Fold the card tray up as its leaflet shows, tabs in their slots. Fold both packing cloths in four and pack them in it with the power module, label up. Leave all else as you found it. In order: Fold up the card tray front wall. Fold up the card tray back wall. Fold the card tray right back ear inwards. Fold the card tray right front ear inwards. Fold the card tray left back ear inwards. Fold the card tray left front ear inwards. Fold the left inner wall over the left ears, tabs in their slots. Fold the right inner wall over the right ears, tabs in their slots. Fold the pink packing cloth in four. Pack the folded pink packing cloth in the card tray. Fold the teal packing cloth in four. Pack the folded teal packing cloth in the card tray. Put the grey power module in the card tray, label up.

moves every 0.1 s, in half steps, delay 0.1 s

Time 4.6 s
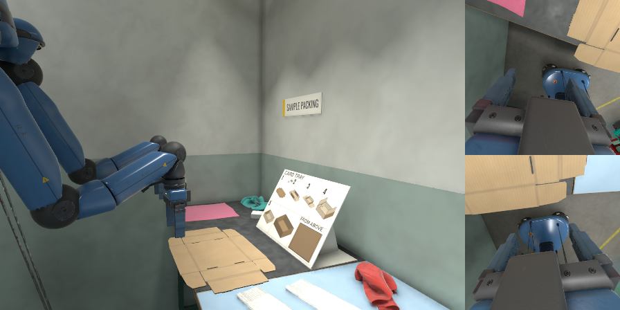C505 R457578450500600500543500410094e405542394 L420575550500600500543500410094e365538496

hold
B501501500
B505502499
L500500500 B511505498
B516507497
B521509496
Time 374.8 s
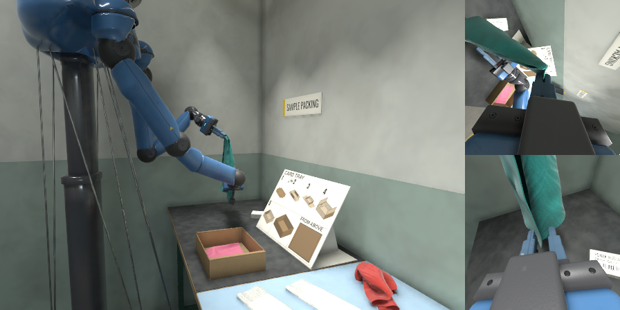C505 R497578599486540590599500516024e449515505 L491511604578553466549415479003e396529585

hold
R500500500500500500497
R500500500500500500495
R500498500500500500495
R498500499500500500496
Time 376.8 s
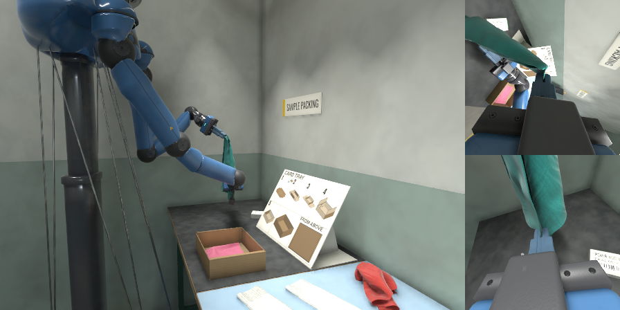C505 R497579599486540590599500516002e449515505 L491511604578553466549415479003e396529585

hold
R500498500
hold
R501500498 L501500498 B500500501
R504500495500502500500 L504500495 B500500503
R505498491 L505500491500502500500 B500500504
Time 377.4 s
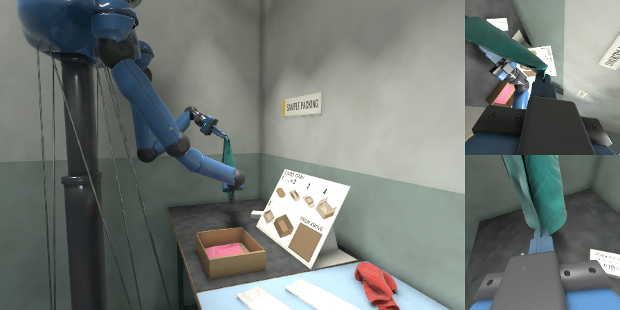C505 R497579599486540590599500516002e449515505 L491511604578553467549415479003e396529585

R507500488500502500500 L506500489 B500501506
R510500485500504500500 L509498486500504500500 B499501509
R513500484500506500500 L513498484500506500500 B499500511
R514500480 L514500480501506498500 B499500512
R514500476500506500500 L516500476501506498500 B500500514
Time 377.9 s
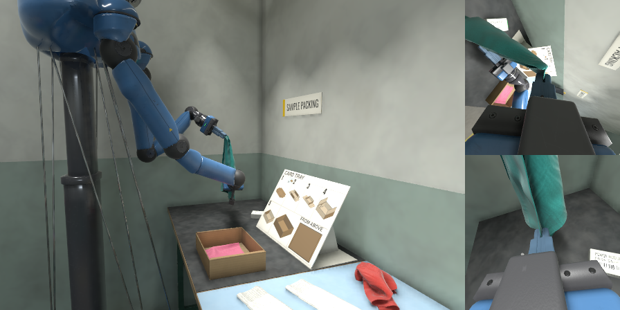C505 R497579599486541590599500515002e449517504 L491511604578553466549415479003e395529587

R516498472500508500500 L518500473500506500500 B499500516
R520500469500508500500 L521498472500506500500 B499500517
R521500468500506500500 L522498470500508500500 B499500518
R521498468500508500500 L521498468500508500500 B499500520
R523498467500508500500 L525500467500508500500 B499500521
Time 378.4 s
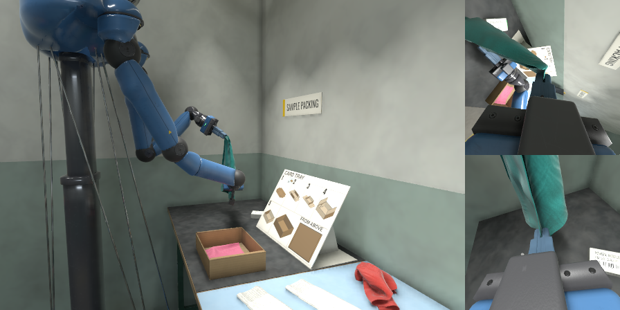C505 R497579598486541590599500515002e447519503 L491511604578553467549415479003e394529588

R523500462501508498500 L524500465498510499500 B499501522
R525500461500510500500 L526498464498510499500 B499501522
R524500461500510500500 L527498462500510500500 B499500523
R524498461500510500500 L526500462500510500500 B499500523
R525500461500510500500 L527500462501510498500 B499500523
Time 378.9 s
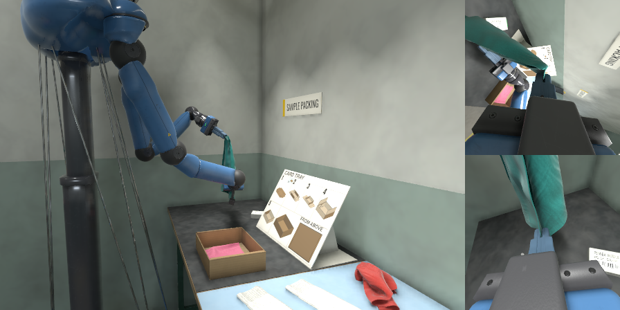C505 R497578598486541590599500515002e446522503 L492511604577553466549415479003e392529590

R526500462500510500500 L526498462501510498500 B499500523
R525500461500510500500 L527498462500510500500 B498500523
R524500461500508500500 L527498463500508500500 B498501523
R523500463500508500500 L524498465500508500500 B499501522
R523498465500508500500 L522500466500508500500 B499500521
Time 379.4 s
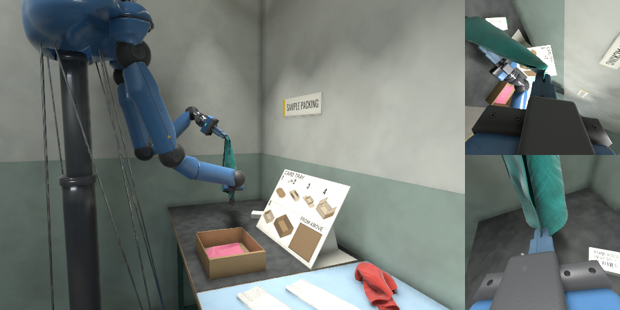C505 R497578598486541590599500515002e444524503 L492511603578553466549415479003e390528592

R522500467500508500500 L524500468500508500500 B499500520
R522500469500508500500 L524498468500508500500 B499500519
R519500469500508500500 L521500471500508500500 B499500518
R517498473500508500500 L517500473498508499500 B499500517
R515498476500506500500 L515498476498506499500 B500500515
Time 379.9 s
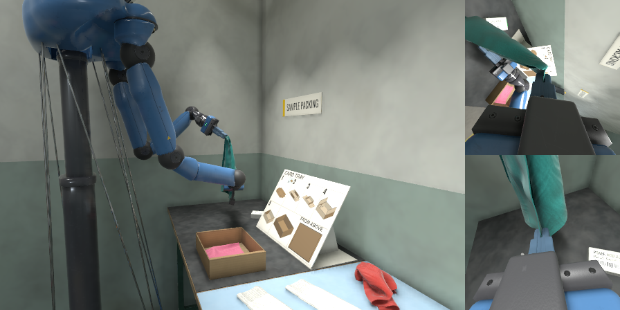C505 R498579598487541590599500515002e443526503 L492511603577554466549416479003e389527593

R514500478500504500500 L514498481500506500500 B500500513
R512500481500504500500 L513500485 B499500511
R511500485500504500500 L512500484500504500500 B499500509
R508500488500504500500 L508498486 B500500507
R505498491 L505498491501502499500 B500500506
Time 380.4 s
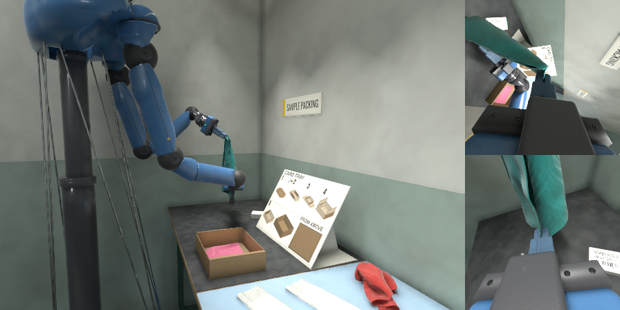C505 R498579598486541590599500515002e443526503 L492511603577553466549415479003e388526593

R503500494 L504500496
hold
hold
R500498500
L499498499
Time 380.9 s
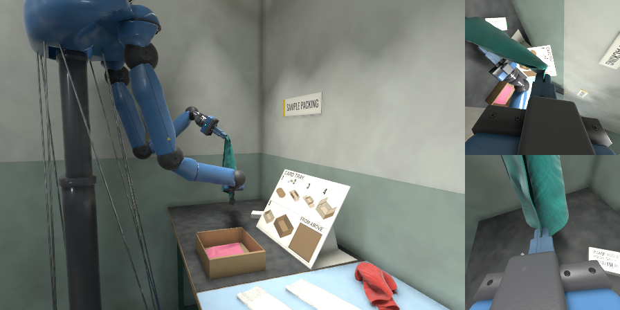C505 R498578598486541590599500515002e443527503 L492511603578553466549415478003e388526593

hold
hold
hold
hold
hold
R506494494490492496500 L489502503492492503500
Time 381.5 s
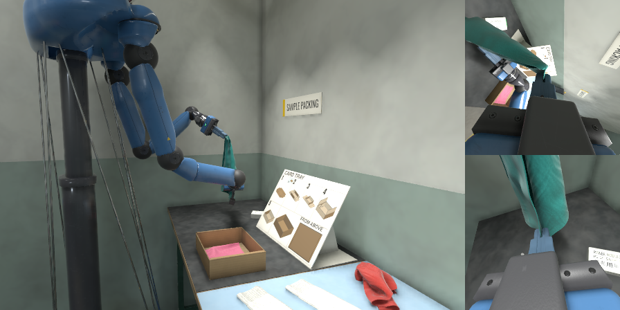C505 R497578598486541590599500515002e443527503 L492511603578553466549415478003e388526593

R510490490481486493500 L476504508482486508500
R514490488479484493500 L472506509479484508500
R514490488477484492500 L470506508478484509500
R514490488476484494500 L473506508478484509500
R515490487476484494500 L473506508479484508500
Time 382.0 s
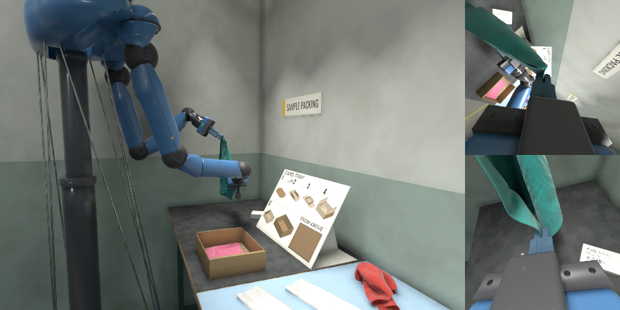C505 R501576595478557579596498528002e449525506 L485513605578553467556417500003e382528591

R514490486477484492500 L473506508479484508500
R514488486477482492500 L473506508478482509500
R515488487479482493500 L472506509478482509500
R515488487477484492500 L470508508479484510500
R512482490478482488500 L472510504480484509500
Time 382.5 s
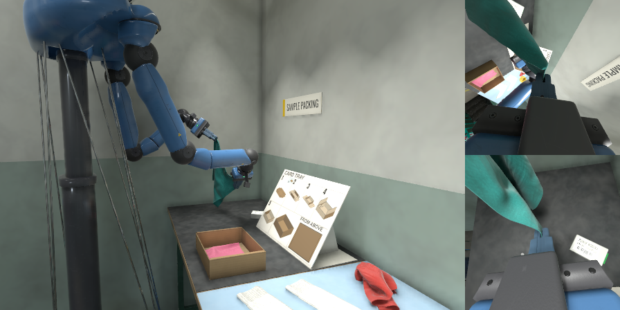C505 R504573591472573563591499542002e455522511 L479514607579553469560424524003e377529589

R511476491478480485500 L472514501480482509500
R512474490478478482500 L470516499480482512500
R512472490478478482500 L469518501480482512500
R512472490480478484500 L469518501479482510500
R512474490478478485500 L470516499479484510500
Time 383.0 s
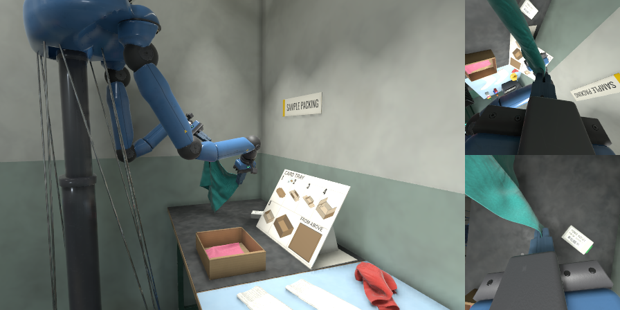C505 R508567588474588541581497558002e459518517 L470518608579555472561437548003e370529585

R514474491477480484500 L470516499480484512500
R514474491478480482500 L470518499480482512500
R514472491480478484500 L470518499480482512500
R514472491480478484500 L470518499482482510500
R510474493483480481500 L476522496482484510500
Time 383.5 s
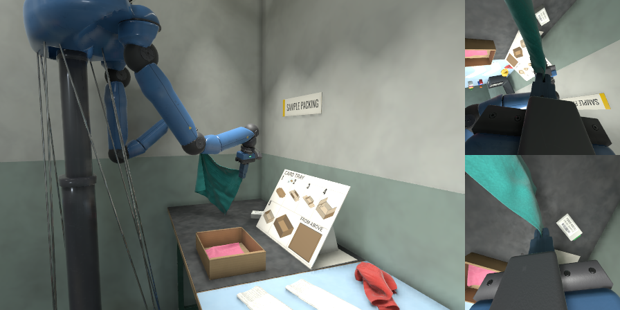C505 R512560586483597517567499574002e462514524 L462523608577558474557455568003e363530579

R504478496487482476500 L481526493483484509500
R500480497487484476500 L484526493486484509500
R500480497488484478500 L483528492485484510500
R501480499488484478500 L483528492483484509500
R501480499488484478500 L483528492483484509500
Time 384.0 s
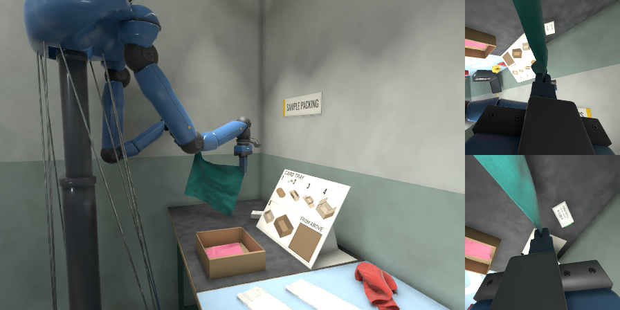C505 R514554584502600502553497585002e459514527 L457530606575561477549472583003e357529574

R501478499488482478500 L483528492486484509500
R501478499488482478500 L486528492486484509500
R503478497487484476500 L484528490485484510500
R501478499488484478500 L483528492485486510500
R501478499488484478500 L483528492485486510500
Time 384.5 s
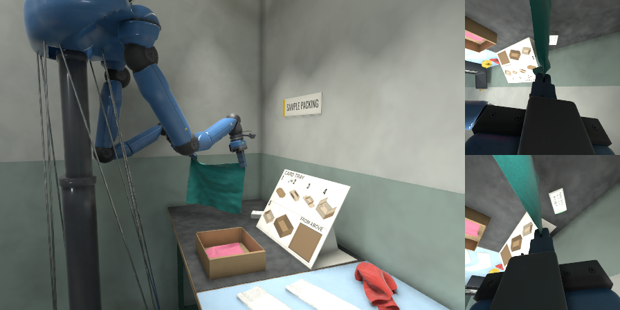C505 R514547584526596491537498593002e452516529 L452539604573565479535490593003e350527568

R501480499488484478500 L484526493486484509500
R500486500494490486500 L490516496490490504500
hold
R503500500
L500500500
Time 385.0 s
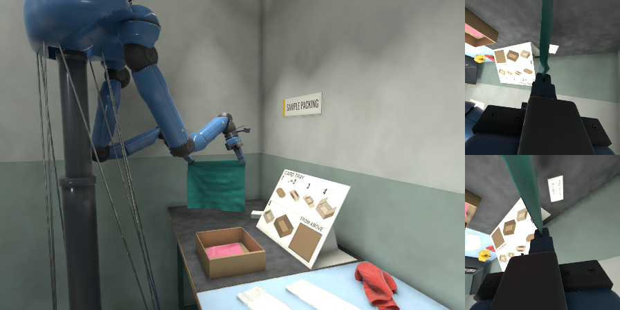C505 R514543584539591489528500596002e449517528 L449544602572566479528500596003e347527567

hold
hold
hold
hold
hold
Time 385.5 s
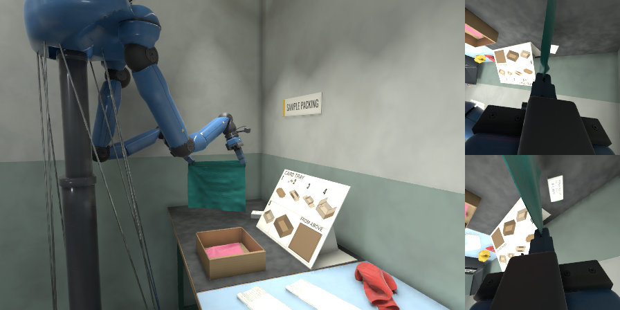C505 R514544584539591489528500596002e449517528 L449544603572567479528500596003e347527567

hold
hold
hold
hold
hold
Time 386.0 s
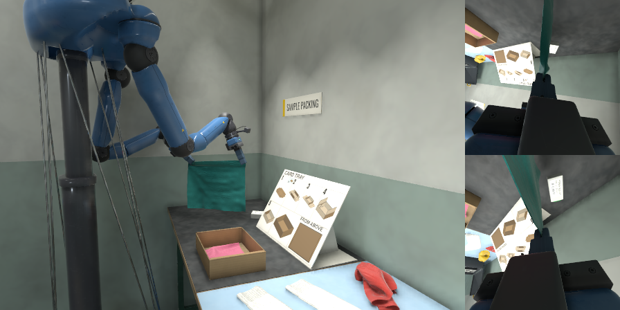C505 R514544584539592489528500596002e449517528 L449544603572567479528500596003e347527567

hold
hold
hold
hold
hold
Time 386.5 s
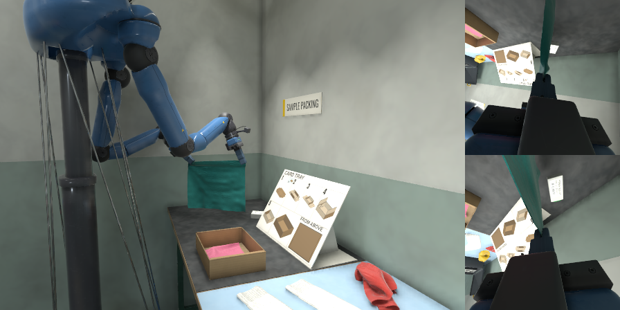C505 R514544584539592489528500596002e449517528 L449544602572567479528500596003e347527567

hold
hold
R505504513 L502504513
R506508525 L508508527
R508512532 L511510532
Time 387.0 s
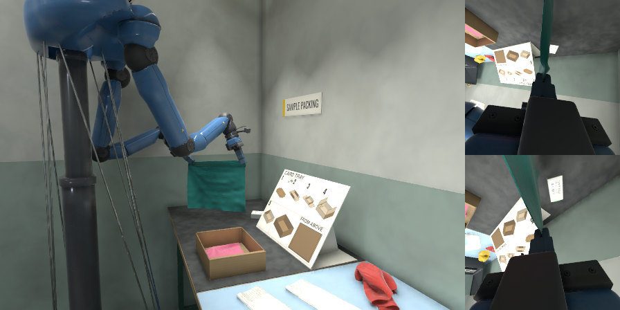C505 R515544585539592489528500596002e450517529 L449544603572566479528500596003e348527567

R509512534 L509512531
R509510531 L509512531
R506510525 L506512525
R499516504 L500516506
R494522483 L494522483
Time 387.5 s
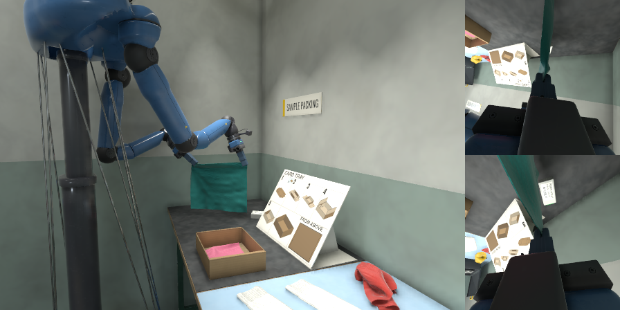C505 R517547593539591488528500596002e452513535 L452547612572567479528500596003e354528570

R494524472 L491524472
R492524470 L491522469
R491520469 L491518469
R491516466 L489516468
R491514466 L489514468
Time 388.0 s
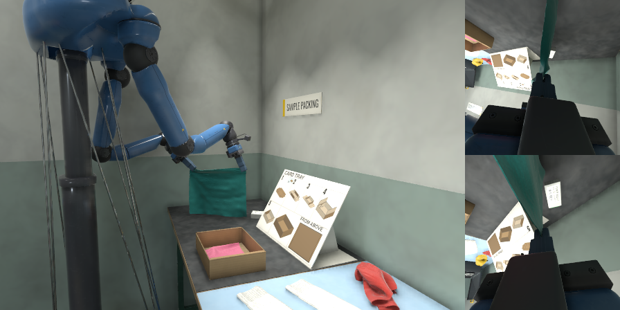C505 R515554587539591489528500596002e449517528 L450554605572567479528500596003e348527567

R491514463 L489514465
R488520455 L488518455
R485526447 L485526447
R484534444 L482534444
R484540447 L482540447
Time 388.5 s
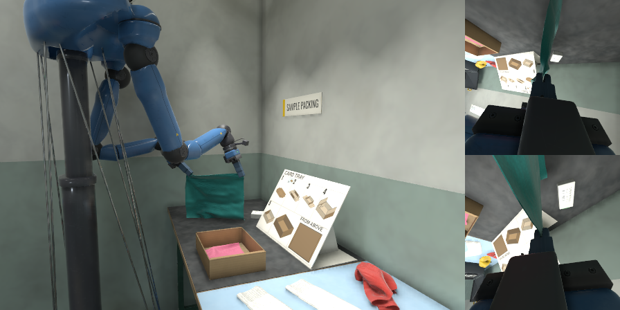C505 R511560574539591489528500596002e442524516 L447560592572567479528500596003e334522564

R485542452 L485542452
R488542458 L486542456
R489542459 L489542459
R491542461 L488542461
R491540463 L489538465
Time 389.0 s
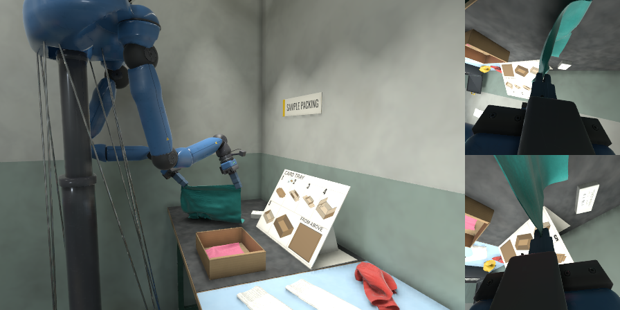C505 R508571562539591489528500596002e436527506 L443571581572567479528500596003e326520569

R491536469 L489536468
R492536470 L489536471
R492534473 L491534475
R495520485 L494520483
R497506494
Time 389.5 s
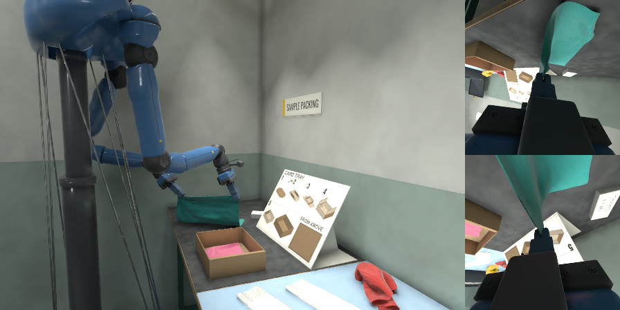C505 R505582553539591489528500596002e430529498 L440582571572567479528500596003e322519579

R500500500 L500500500
hold
hold
hold
R501498499
hold
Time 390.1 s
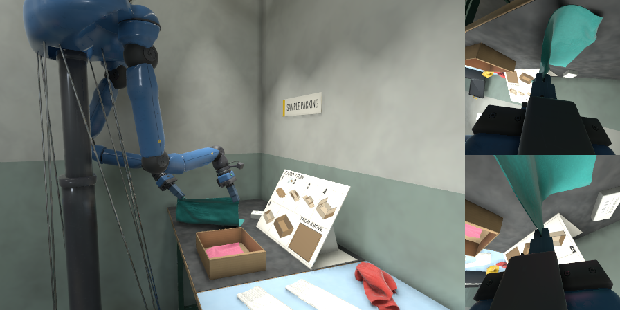C505 R505582553539591489528500596002e430529498 L441582571572567479528500596003e322519579

R501500499
hold
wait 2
R506484520 L505484518
R511468538 L509468537
R514462544 L512462545
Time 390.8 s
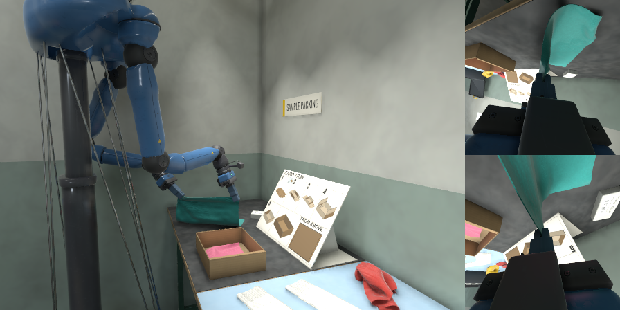C505 R506581554539591489528500596002e431529500 L441581573572567479528500596003e323519577

R514462544 L512462545
R514462544 L514462544
R515462542 L514464544
R515462542 L514464544
R515462542 L515462542
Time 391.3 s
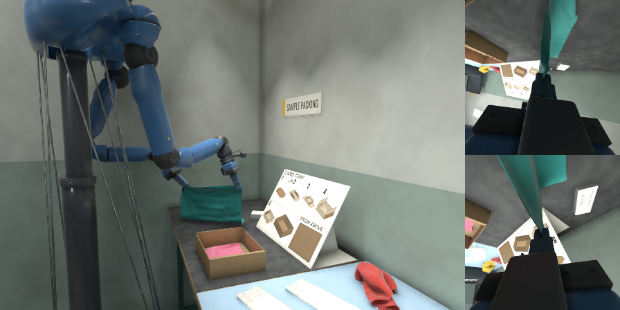C505 R510569567539591489528500596002e440525512 L445569586572567479528500596003e332521565

R515462542 L515462542
R515462542 L515462542
R515466542 L515466542
R517468541 L515468542
R517468541 L515468542
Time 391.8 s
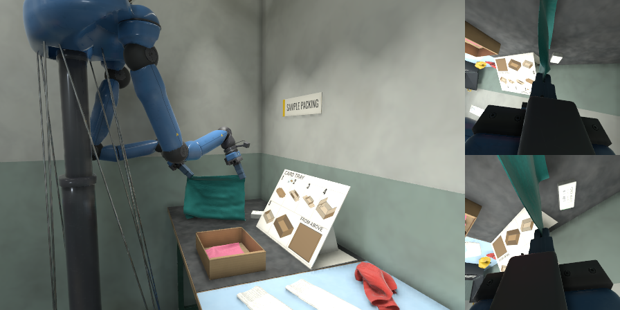C505 R514560578539591489528500596002e445521521 L449560597572567479528500596003e340524565

R515470542 L515468542
R515470542 L514470544
R514470538 L512472539
R508482524 L508482524
R502494507
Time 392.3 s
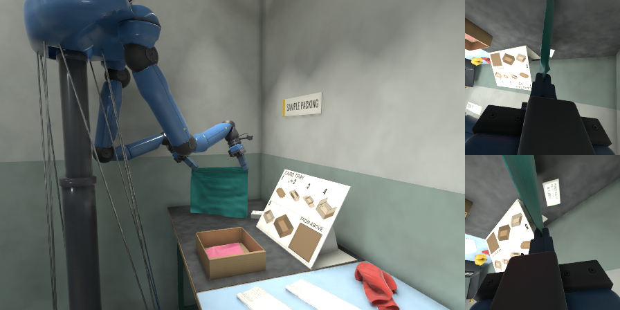C505 R518551590539591489528500596002e452514532 L454551609572567479528500596003e352528570

hold
R500498497
hold
hold
hold
